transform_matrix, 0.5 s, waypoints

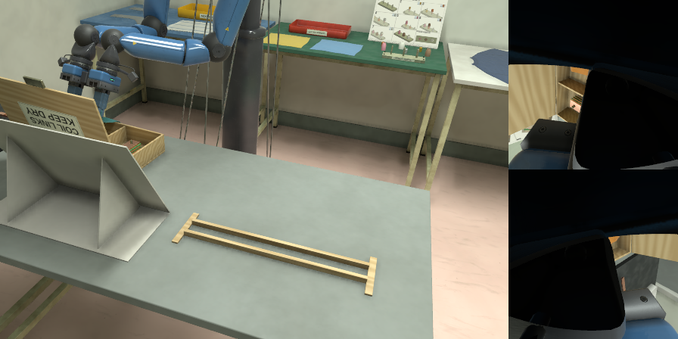R 574 -92 112, 47 15 -87, 83 28 49, 4. L 543 8 112, 47 16 -87, -82 -28 -50, 4. Base. Camera 1168 1175 672, -66 -55 -51, -66 75 5
right matrix: -0.317 0.826 0.466 0.574 0.949 0.276 0.154 -0.092 -0.001 0.491 -0.871 0.112; gripper: 0.004
left matrix: 0.321 -0.823 0.469 0.543 -0.947 -0.279 0.159 0.008 0.000 -0.495 -0.869 0.112; gripper: 0.004
base: 0.000 0.000 0.000

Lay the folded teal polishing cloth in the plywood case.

right matrix: -0.310 0.813 0.493 0.637 0.951 0.267 0.157 -0.071 -0.004 0.517 -0.856 0.057; gripper: 0.000
left matrix: 0.316 -0.811 0.492 0.606 -0.949 -0.271 0.162 0.028 0.002 -0.517 -0.856 0.058; gripper: 0.001
